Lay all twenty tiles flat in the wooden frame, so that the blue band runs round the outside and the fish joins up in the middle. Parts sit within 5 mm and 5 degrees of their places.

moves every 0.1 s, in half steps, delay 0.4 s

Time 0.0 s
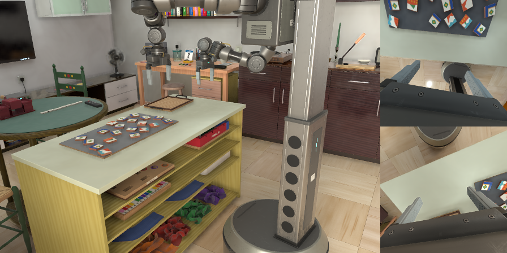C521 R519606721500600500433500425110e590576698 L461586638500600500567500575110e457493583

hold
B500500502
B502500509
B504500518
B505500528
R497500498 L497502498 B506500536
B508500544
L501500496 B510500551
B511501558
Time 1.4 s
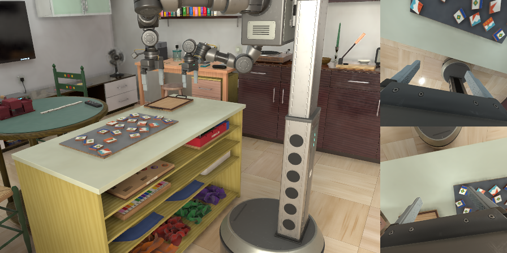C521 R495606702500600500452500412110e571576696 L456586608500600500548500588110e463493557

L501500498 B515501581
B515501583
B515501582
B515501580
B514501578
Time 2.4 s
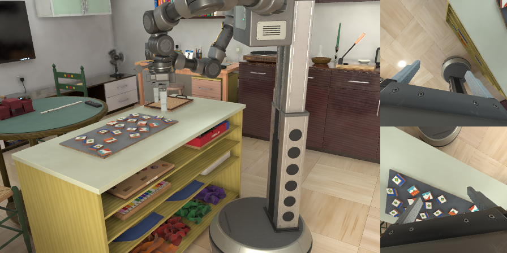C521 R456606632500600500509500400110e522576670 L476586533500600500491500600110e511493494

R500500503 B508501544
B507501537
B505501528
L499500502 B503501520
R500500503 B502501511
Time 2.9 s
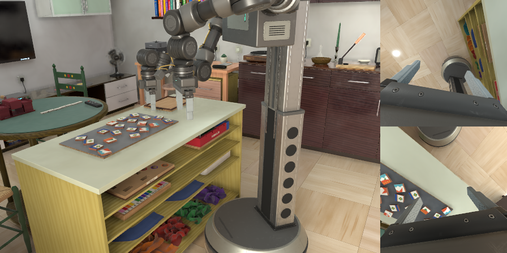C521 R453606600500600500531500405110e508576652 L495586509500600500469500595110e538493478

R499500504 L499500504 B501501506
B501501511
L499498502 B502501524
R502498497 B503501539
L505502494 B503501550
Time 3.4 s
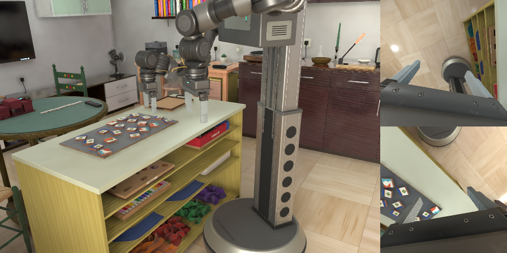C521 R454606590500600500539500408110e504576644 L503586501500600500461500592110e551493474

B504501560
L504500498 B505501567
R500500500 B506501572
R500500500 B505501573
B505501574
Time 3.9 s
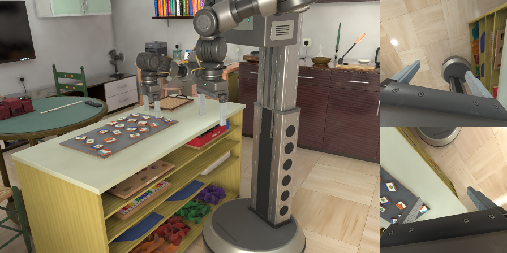C521 R458606573500600500550500414110e502576635 L519586492500600500450500586110e566493471

B505501571
B505501567
B504501558
B503501548
B502501537
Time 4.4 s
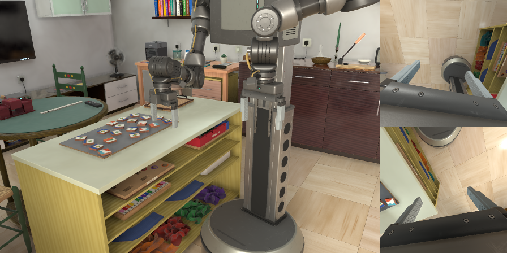C521 R475606540500600500572500431110e500576612 L555586479500600500428500570110e606493472

R496500505 B501501525
L496498502 B500501511
R496500502
hold
L497500500
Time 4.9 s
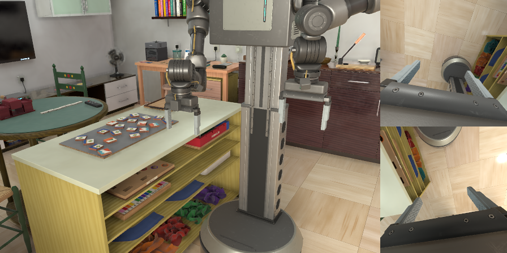C521 R491606521500600500584500445110e503576595 L582586476500600500416500555110e636493479

hold
hold
hold
hold
hold
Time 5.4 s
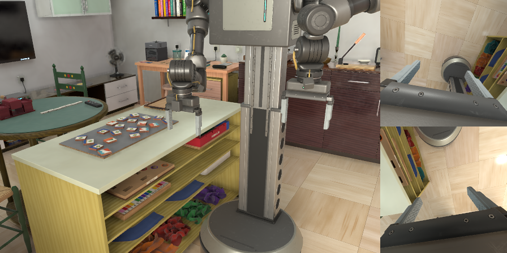C521 R492606521500600500584500446110e503576594 L582586476500600500416500554110e638493480

B500500500
R494502501499500502500
R483506502498502503500
R469510504497504508500
R452514506494506511500
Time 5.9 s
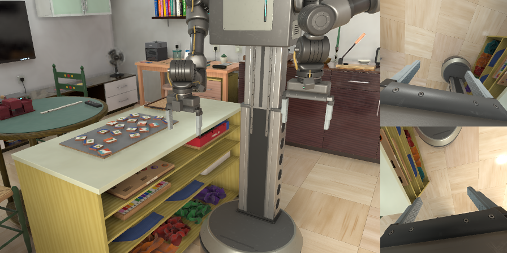C521 R492606521500600500584500446110e503576594 L583586476500600500416500554110e638493480

R440518508492506514500
R429522510488506516500
R419522512488508518500e460512537
R406520515485508522500e454512542
R398518519483508522500e446510552
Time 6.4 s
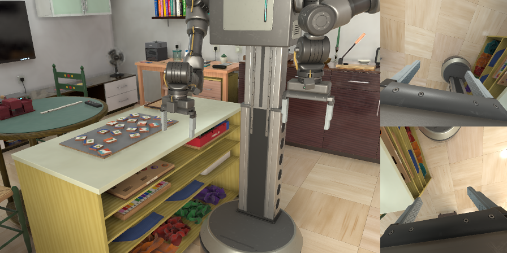C521 R484608521494600497582503443110e499577596 L583586476500600500416500554110e638493480

R391516526481506524500e437508560
R387512530479504524500
R385508536479502524500
R387504543478500521500e428494581
R392500552479500519500e428488588
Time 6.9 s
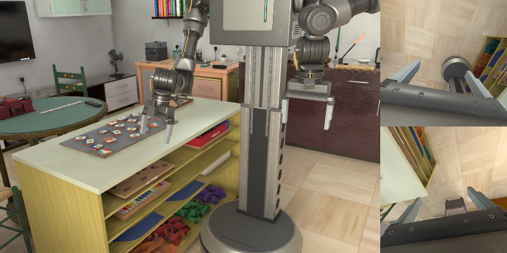C521 R461614525476596485577510437110e488580606 L583586476500600500416500554110e638493480

R399500566479498517500e426482600
R412502579480498512500e432476609
R421502593482498506500e436468620
R437504606484498500500e442458625
R450504618488498496500e445446630
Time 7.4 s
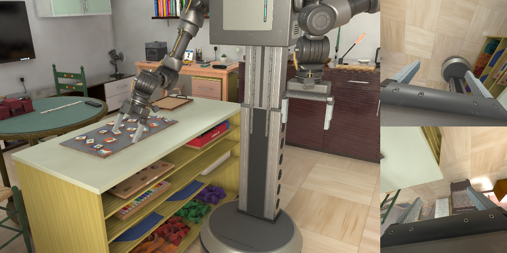C521 R432615536458585469574513434110e469579626 L583586476500600500416500554110e638493480

R461504627492498491500e451432630
R461502633496498489500e453418624
R462500635501498488500e453406611
R455492635509498489500e451392597
R444482632511496489500e452382577
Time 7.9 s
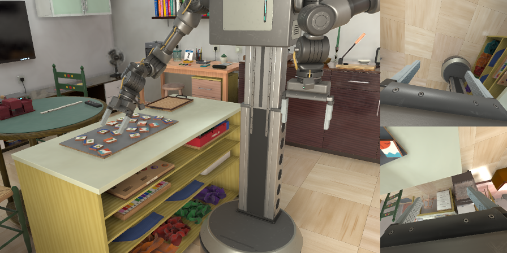C521 R415616563456579456575505434110e453570658 L583586476500600500416500554110e638493480

R434470629516496490500e453372562
R430460618517496491500e455370544
R430448605517496491500e457368525
R434436590517496491500e461368510
R440426572517496491500e463370491
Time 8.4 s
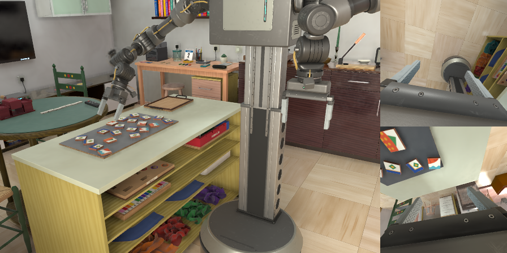C521 R402614598466585459577500436110e440544686 L583586476500600500416500554110e638493480

R448422556516494492500e465374480
R459420539517494491500e470382466
R467420522516494490500e476392456
R474420507516494490500e481396447
R482424496516494490500e484400436
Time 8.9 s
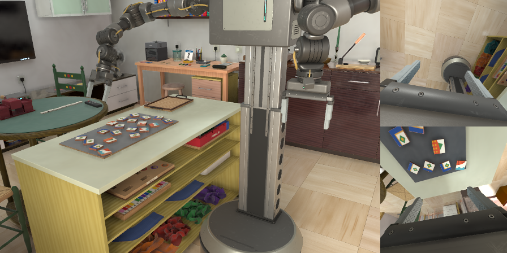C521 R385598622474592471579503439110e430509691 L583586476500600500416500554110e638493480

R490432484514494488500e488414432
R494438475513494490500e490428429
R501444470513494490500e493440431
R506452467513496490500e496446431
R510458465510496490500e499454433
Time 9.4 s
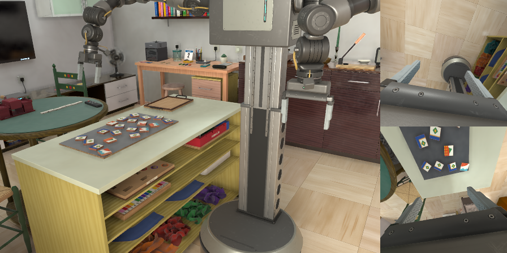C521 R378578625484597483583504445110e424481679 L583586476500600500416500554110e638493480

R513464464510496490500e501462437
R514470466509496492500e502470443
R514476470508496493500e503476451
R513482474505496494500e504480460
R511486480505498494500
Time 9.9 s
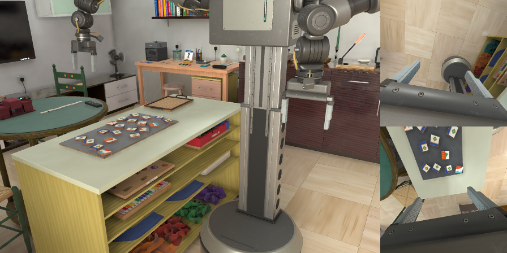C521 R379565617493600493586502449110e423465661 L583586476500600500416500554110e638493480

R507490485
R505494491
R504498495501500498500
hold
hold
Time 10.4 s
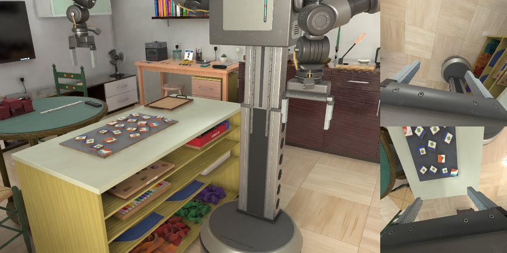C521 R382560610499600499587500451110e423459649 L583586476500600500416500554110e638493480

hold
R499502502 L500502500
R499506502e500508503 L500508500e500508500
R500514500e500516503 L500514500e500516500
R500522500e502522501 L500522500e500524500
R500530500e502528501 L500528500e500528500
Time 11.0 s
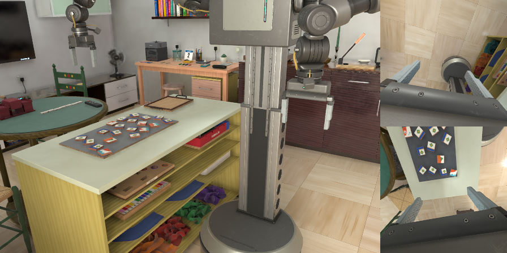C521 R383559609500600500587500451110e424458647 L583586476500600500416500554110e638493480

R500536500e502536501 L500536500e500536500
R500542500e500542500 L500542500e500542500
R500548500e499546502 L500548500e500548500
R500554500e497550500 L500556500e498550499
R500552500e497548500 L500554500e498548499
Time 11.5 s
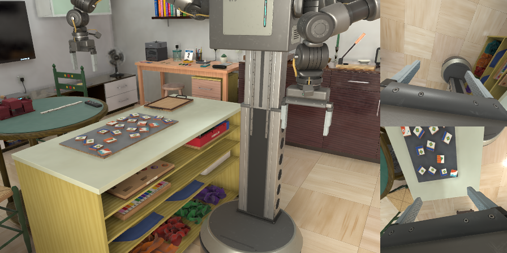C521 R383565609500600500587500451110e424463647 L583592476500600500416500554110e638498480

R500542500e500540500 L500542500e500542500
R500536500e502536501 L500536500e502538501
R503538500e502540501 L502538501e502540501
R503542500e502544501 L502542501e500542500
R500546500e500546500 L500546500e500546500
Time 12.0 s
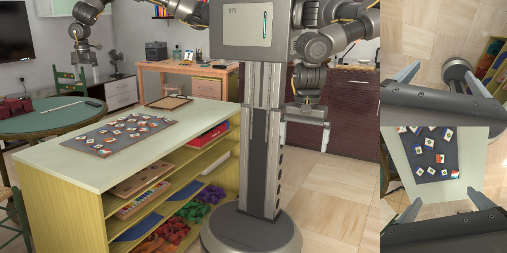C521 R382578609500600500587500451110e423475647 L582605476500600500416500554110e637510480

R500546500e500544500 L500544500e500544500
R500544500e499544502 L500544500e500544500
R500538500e502540501 L500538500e500540500
R502540501e502542501 L502540501e500542500
R500544500e502544501 L502544501e500544500
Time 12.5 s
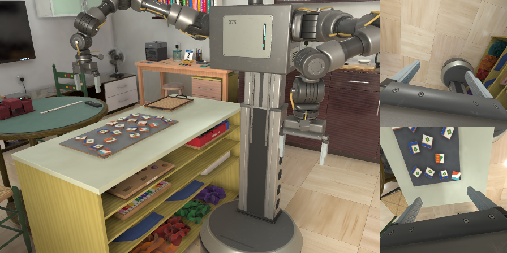C521 R383589609500600500587500451110e423486647 L583616476500600500416500554110e638521480

R500548500e500546500 L500548500e500548500
R500546500e500546500 L500546500e500546500
R500546500e499544502 L500546500e500546500
R500540500e499540502 L500540500e500540500
R500534500e502536501 L500534500e500536500
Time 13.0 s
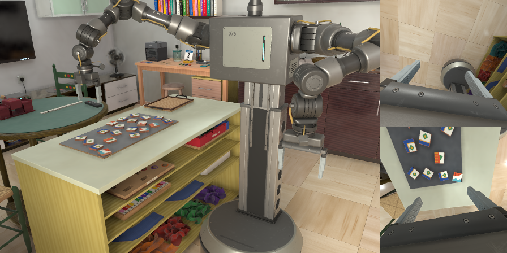C521 R383600609500600500587500451110e423498647 L583627476500600500416500554110e638532480

R500538500e502538501 L500538500e500538500
R500542500e502540501 L500542500e500542500
R500542500e502542501 L500542500e500542500
R500540500e502542501 L500542500e500542500
R502544501e502544501 L502544501e500544500
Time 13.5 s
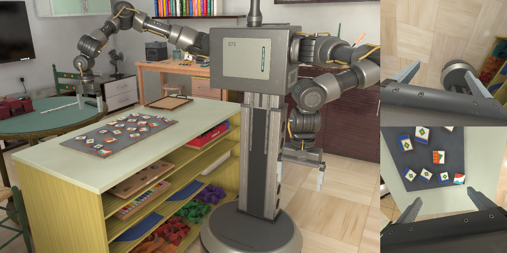C521 R383611609500600500587500451110e423509647 L582638476500600500416500554110e638544480

R502548501e499546502 L502548501e500548500
R500540500e500540500 L500540500e500542500
R500538500e500538500 L501538498e500540500
R500540500e500540500 L500538500e500540500
R500540500e500540500 L500540500e500540500
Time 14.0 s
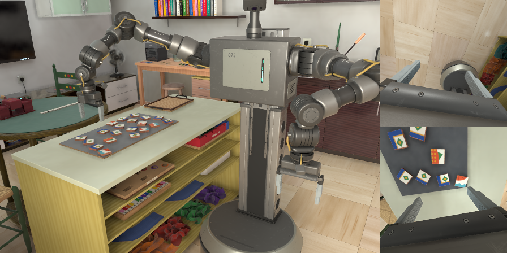C521 R383623609500600500587500451110e423520647 L583650476500600500416500554110e638555480

R500538500e502540501 L500538500e500538500
R500542500e502542501 L500542500e500542500
R500544500e502544501 L500544500e500544500
R500546500e500546500 L500546500e500546500
R500544500e499546502 L500546500e500546500
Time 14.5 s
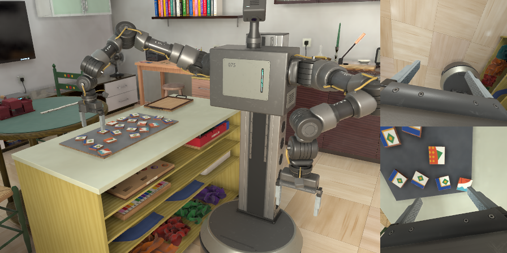C521 R383633609500600500587500451110e423531647 L583660476500600500416500554110e638566480

R500540500e500542503 L500542500e500542500
R500534500e503536502 L500534500e502538501
R500528500e504530501 L500526500e502532501
R500518500e502522501 L502518501e502522501
R500510500e502512501 L500512500
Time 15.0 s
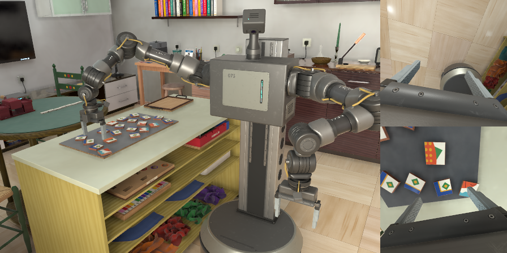C521 R383645609500600500587500451110e423542647 L583672476500600500416500554110e638577480

hold
hold
hold
R500502500
hold
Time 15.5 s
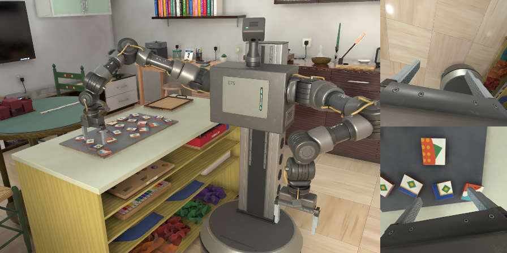C521 R383650609500600500587500451110e424549647 L583677476500600500416500554110e638584480

R500502500500500500460
R500506500500500500460
R499516502500500500460
R499522502
R500522500499500502465
R500516500
R502512501
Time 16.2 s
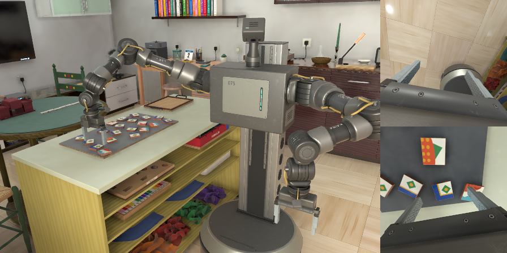C521 R383651609500600500587500451110e423550647 L583677476500600500416500554110e638584480

R500510500
R500510500
R500508500
R500506500
hold
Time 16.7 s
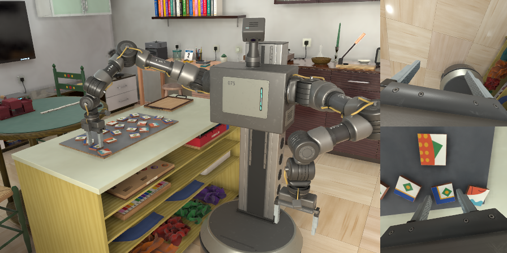C521 R382655609499600500587500451061e422552647 L583677476500600500416500554110e638585480

hold
R502500501500500500460
R502500501500500500460
R500500500500500500460
R500500500500500500460
